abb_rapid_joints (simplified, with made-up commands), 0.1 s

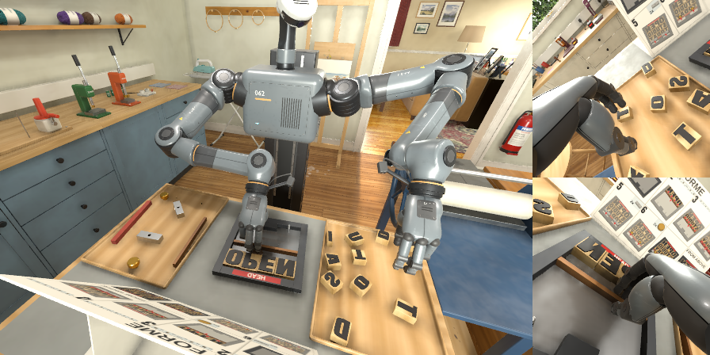R joints 54 33 -76 114 14 -85 88, 519 54 25, 12 2 -99, 99 9 13, 14, tips 16 32 123, 25 63 125, 6 62 124, -13 41 58. L joints 53 113 -72 129 66 -35 49, 517 394 112, 0 0 -100, -100 1 0, 55, tips 16 -11 124, 27 -82 124, 6 -83 125, -13 -40 66. Torso joints 649. Base. Camera 945 201 538, -80 -23 -55, -29 96 2
T_ROB_R: MoveAbsJ [53.7,32.8,-76.3,113.9,14.3,-84.5,87.5], v10, fine, tool0;
T_ROB_R: g_MoveTo 13.9;
T_ROB_R: Set_thumb [16.4,32.0,123.5];
T_ROB_R: Set_index [24.9,62.7,125.0];
T_ROB_R: Set_middle [5.6,62.0,124.4];
T_ROB_R: Set_ring [-13.4,41.2,58.4];
T_ROB_L: MoveAbsJ [53.3,113.0,-72.1,128.7,66.0,-34.5,49.0], v10, fine, tool0;
T_ROB_L: g_MoveTo 55.3;
T_ROB_L: Set_thumb [16.3,-10.7,123.5];
T_ROB_L: Set_index [26.8,-82.1,124.3];
T_ROB_L: Set_middle [5.6,-83.0,124.9];
T_ROB_L: Set_ring [-13.1,-39.9,66.2];
Set_torso [649.2];
Set_base [0.0,0.0,0.0];

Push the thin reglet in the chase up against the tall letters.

T_ROB_R: MoveAbsJ [53.8,32.8,-76.2,113.9,14.4,-84.6,87.5], v10, fine, tool0;
T_ROB_R: g_MoveTo 14.6;
T_ROB_R: Set_thumb [16.5,31.2,123.5];
T_ROB_R: Set_index [24.5,62.5,125.1];
T_ROB_R: Set_middle [5.6,62.6,124.5];
T_ROB_R: Set_ring [-13.4,40.6,61.8];
T_ROB_L: Set_thumb [16.4,-10.1,123.5];
T_ROB_L: Set_index [26.7,-82.7,124.3];
T_ROB_L: Set_ring [-13.3,-39.9,66.3];
